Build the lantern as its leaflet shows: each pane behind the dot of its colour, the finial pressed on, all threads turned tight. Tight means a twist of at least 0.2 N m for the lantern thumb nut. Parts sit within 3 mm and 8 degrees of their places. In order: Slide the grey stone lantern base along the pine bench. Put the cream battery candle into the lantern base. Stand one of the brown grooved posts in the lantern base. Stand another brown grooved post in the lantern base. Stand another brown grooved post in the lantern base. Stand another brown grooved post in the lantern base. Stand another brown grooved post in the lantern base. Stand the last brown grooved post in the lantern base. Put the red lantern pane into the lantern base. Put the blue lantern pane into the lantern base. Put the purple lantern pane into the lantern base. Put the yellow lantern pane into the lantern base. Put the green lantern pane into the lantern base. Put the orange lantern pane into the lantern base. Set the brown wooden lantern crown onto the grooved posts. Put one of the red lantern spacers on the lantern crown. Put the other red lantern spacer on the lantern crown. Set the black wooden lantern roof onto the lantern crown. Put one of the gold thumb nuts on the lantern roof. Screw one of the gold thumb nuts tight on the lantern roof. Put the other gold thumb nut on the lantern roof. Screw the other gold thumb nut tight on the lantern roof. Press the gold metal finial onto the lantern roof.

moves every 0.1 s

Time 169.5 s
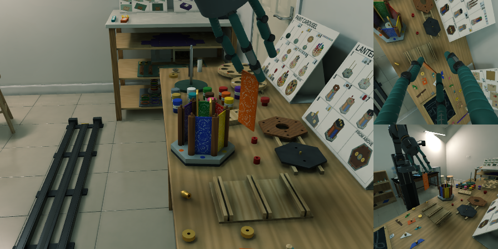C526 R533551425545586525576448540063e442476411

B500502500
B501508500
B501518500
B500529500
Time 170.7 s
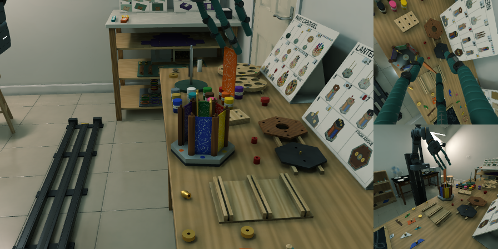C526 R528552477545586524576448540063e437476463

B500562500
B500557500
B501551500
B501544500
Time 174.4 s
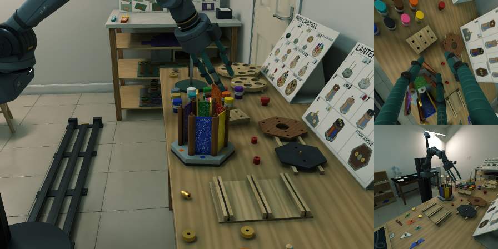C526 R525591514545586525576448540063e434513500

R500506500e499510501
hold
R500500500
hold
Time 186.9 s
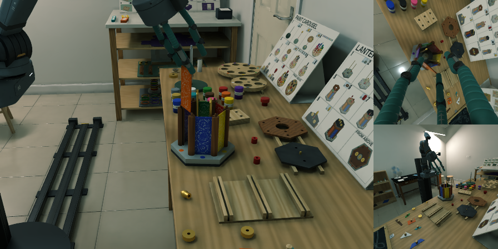C526 R503566481545586524576449541063e414504485

R500505500
R500505500500500499500
R500505500
R499505500
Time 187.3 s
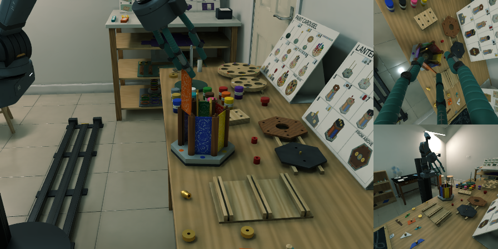C526 R503569481546585524575448541063e414504485

R500505500
R500504500
R500502500
hold
hold
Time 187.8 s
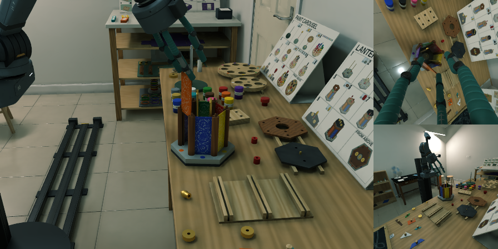C526 R503570481546585524575448541063e414504485

hold
R500507500
R500515500500499500500e501503495
R500522500e502504494
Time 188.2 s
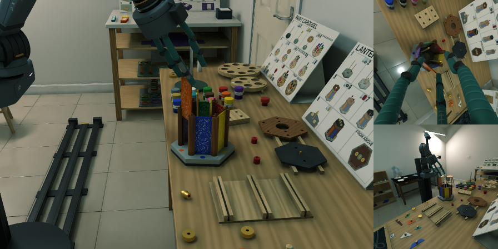C526 R503574481546585525575448541063e414504484

R500526499e503503496
R500529499e504504496
R500528500
R500525500
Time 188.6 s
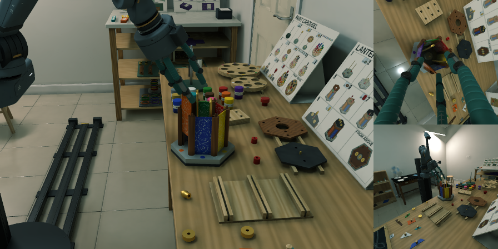C526 R503587481546585525575448541063e416506482

R500520500
R499515500
R499510500
R500505500
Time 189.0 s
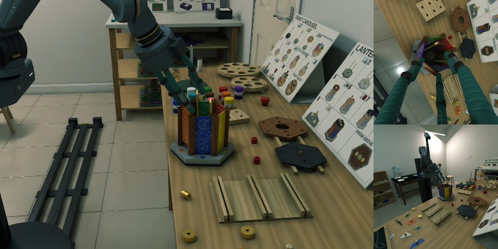C526 R503593481546585525575448541063e417508481

hold
hold
hold
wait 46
R500500500500500500511
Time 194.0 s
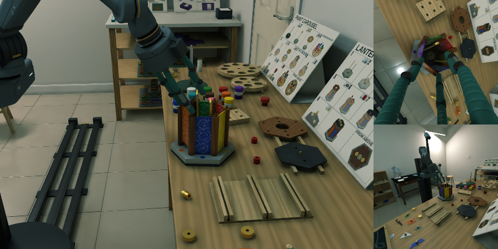C526 R503593481546585525575448541063e417508481

hold
hold
hold
R499497500
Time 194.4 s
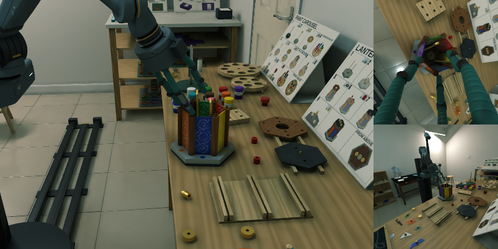C526 R503593481546585525575448541075e417508481

R498490499
R499482500
R505475505500500498500
R515474513501502495500
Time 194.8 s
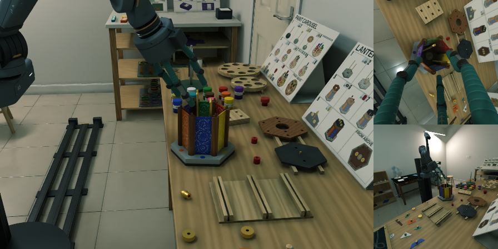C526 R503586482547585525574447541075e415506483

R528482523502504493500
R537492531503504491500
R541502533503504490500
R541508532503505490500
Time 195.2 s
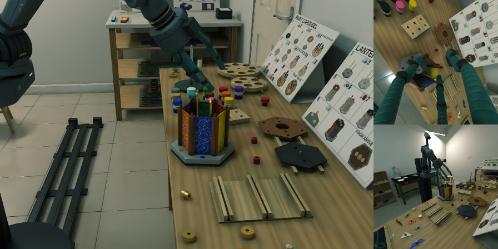C526 R517581494558577525569437535075e420507489

R540511531503505490500
R540514530503505490500
R540517529504505490500
R540519529504504490500
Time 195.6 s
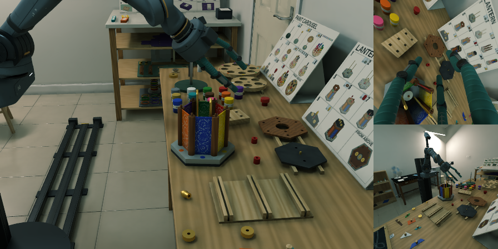C526 R535587508570567525562426526075e429514495

R539521527503504491500
R538522526503504491500
R538524526503504491500
R537526525503503491500
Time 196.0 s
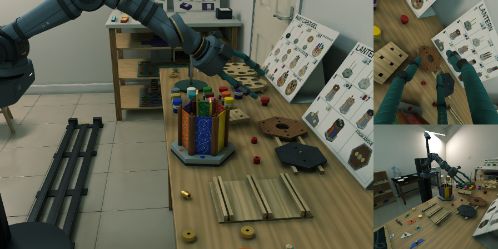C526 R551597520579557524554418519075e440530500

R536528524503503492500
R534530521503503492500
R529529517503502493500
R524527512503502495500
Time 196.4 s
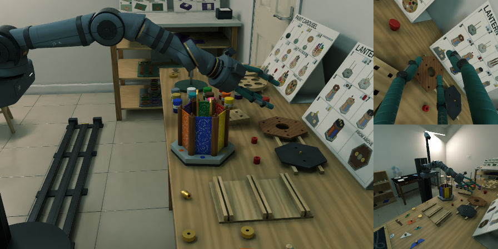C526 R566609530585548524546412513075e448553506

R519523508502502496500
R514520506501501497500
R509515502
R504510500
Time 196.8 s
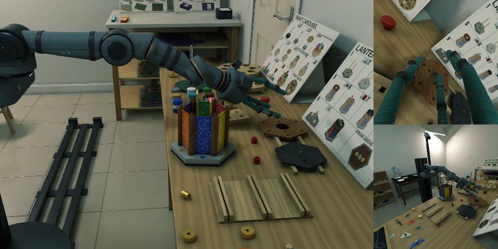C526 R572617533587544524543410510075e452566510

R501505500
hold
hold
R503505500
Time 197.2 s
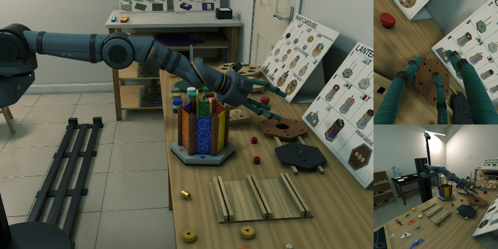C526 R572619533587544523543410511075e452568510

R505510500
R505514501
R505513501
R504510500
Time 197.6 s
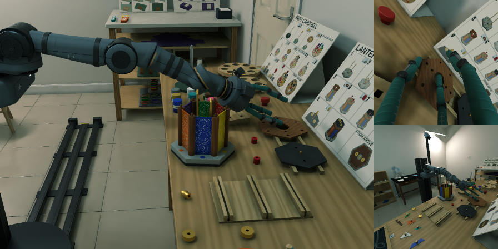C526 R574624533587544524543410511075e454573513

R503507500
R501505500
hold
hold
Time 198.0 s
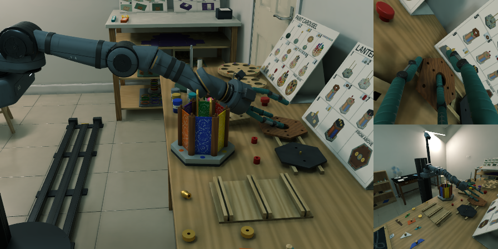C526 R575626533587544523542410511074e455575514

R500501501500500500482
hold
hold
hold
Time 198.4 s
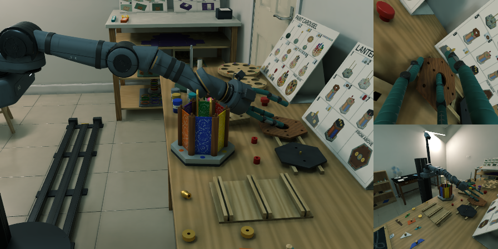C526 R575626533587544523542410511065e455576514

hold
R500498500
R499491500
R497481498
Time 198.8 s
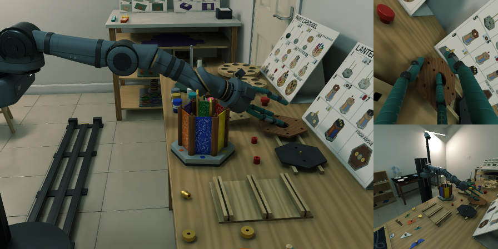C526 R575623534587544523542410511064e454574514

R489472493
R480467490500499500500
R473463487500498500500
R469460485500496500500
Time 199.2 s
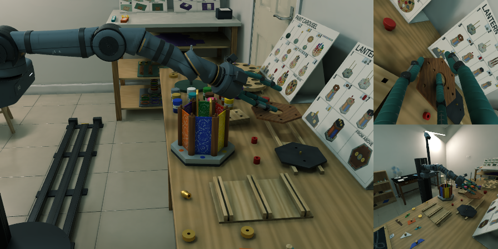C526 R566609529587543524542410511064e447561506

R466460484500495500500
R463462482500494500500
R462466481500493500500
R461469480500493500500
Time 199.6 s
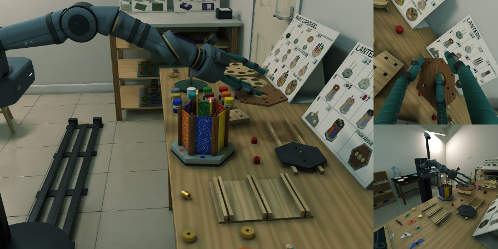C526 R550593521585543531540410515064e432546494

R459471479500492500500
R457473478500491500500
R456477476500490500500
R455481476500489501500e468474474
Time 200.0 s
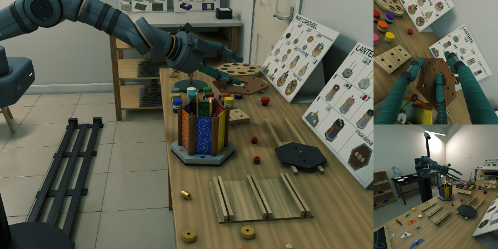C526 R531582511581542540537409520064e416534483

R455484476500488501500e471477474
R456488476500488501500e475484474
R459493477500489501500e477489477
R465498481501491501500e484489481
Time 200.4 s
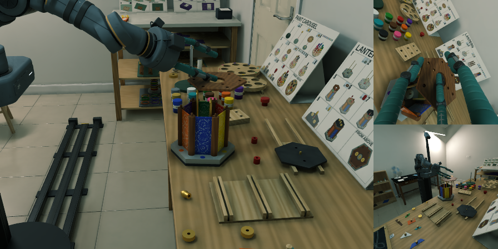C526 R515577502575542551534409525064e404526473

R473505486500492501500e491491485
R481507489500494501500e498491488
R489509493500496501500
R495511497
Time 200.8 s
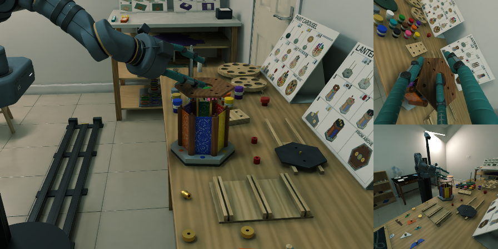C526 R505580497569543558533410527064e402524468

R499509500
hold
hold
hold
hold
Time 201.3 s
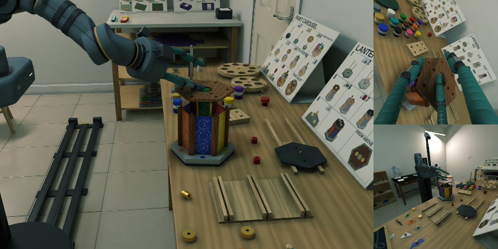C526 R505582497569543558533410527064e403525468

hold
hold
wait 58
R499502499499499501500
R499503499499498501500
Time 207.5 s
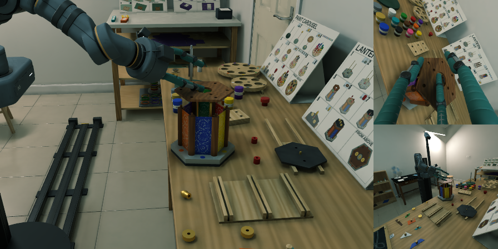C526 R505582496568544558534410529064e403525468

R500504500
R501505500
R500505500
R500505500
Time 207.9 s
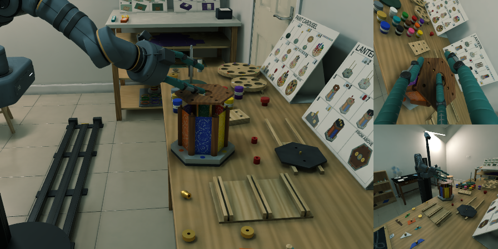C526 R505585496568544558534410529064e404526467

R500505500
R500505500
R500505500
R500505500
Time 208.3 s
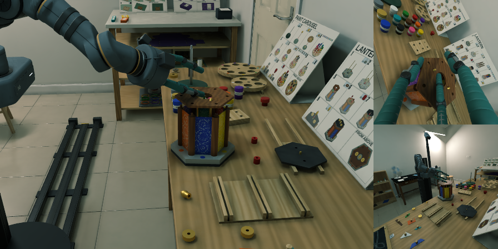C526 R505587496568544558534410529064e404527467

R500505500
R500505500
R500505500
R500505500
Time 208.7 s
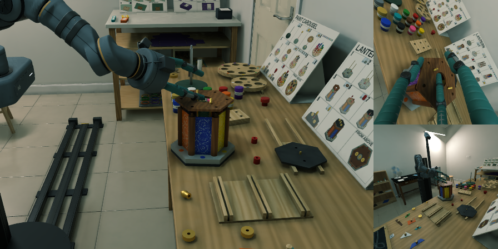C526 R505589496568544558534410529064e405528467

R500505500
R500505500
R500505500
R500505500
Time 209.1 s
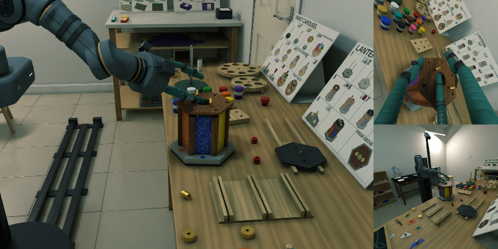C526 R505591496568544558534410529064e405530467

R500506500
R500505500
R500505500
R500505500
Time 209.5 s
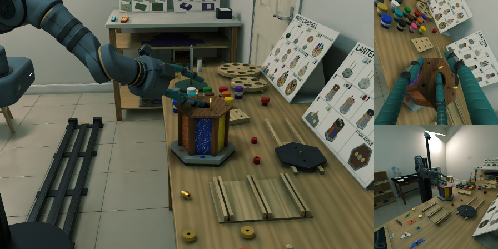C526 R505594497568544558534410529064e406531467

hold
hold
hold
hold
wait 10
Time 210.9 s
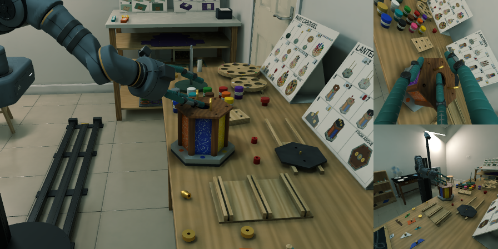C526 R505594496568544558534410529064e406531467

hold
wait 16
R500501500500500500511
hold
hold
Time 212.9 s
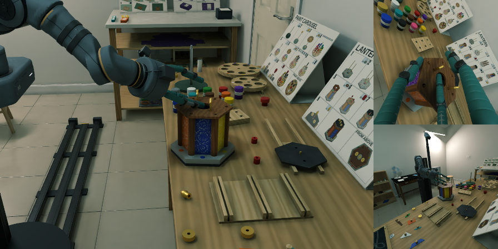C526 R505594497568544558533410529071e406532467

hold
R500499499
R498493498
R497487497
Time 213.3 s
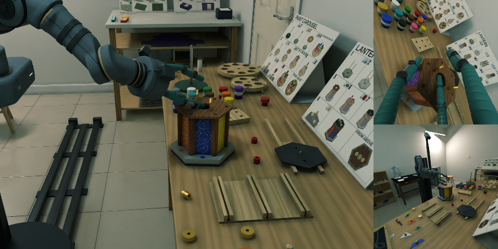C526 R505593496568544558534410529075e405531467

R497486497
R497489498e497487500
R498494499
hold
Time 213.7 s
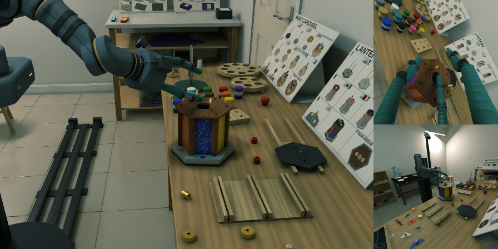C526 R504589495568544558534410529075e404526466

hold
R506494500500500500460
R514489500500502501460
R526486502499505505460
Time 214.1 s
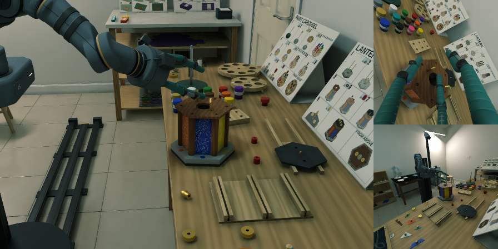C526 R506586495568545558535411528070e406526467

R535486504499509508461
R542493506498516513500
R544502507497522516500
R541509509497525516500
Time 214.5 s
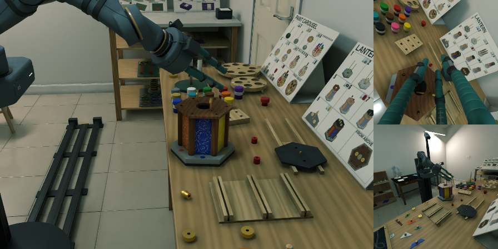C526 R523583497569559542556420521036e418520476

R536516508496526515500
R531519506496526513500
R527521507495526510500
R524525507495526508500
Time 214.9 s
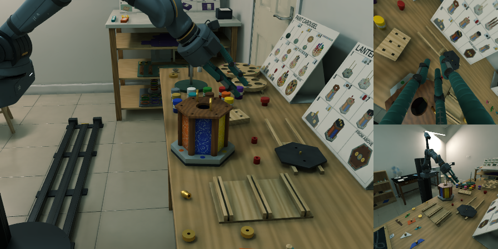C526 R537591500566574514575434500031e433517496

R523530508494527508500
R522534506494528506500
R520536504493527503500
R515535501493524500500
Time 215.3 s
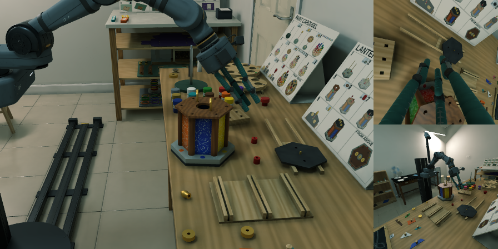C526 R547605503558580484576440475031e448528519

R511532499494519497500
R507529498496514496500
R504526498497510495500
R502521497498506496500
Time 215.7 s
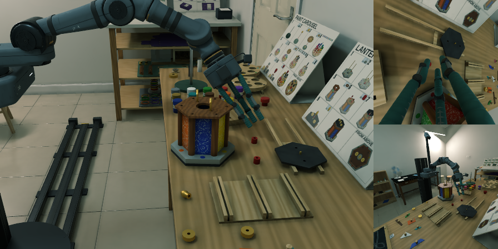C526 R550618503556576467566435462031e453543529

R501516499
R501510498
R501504499500500499500
hold
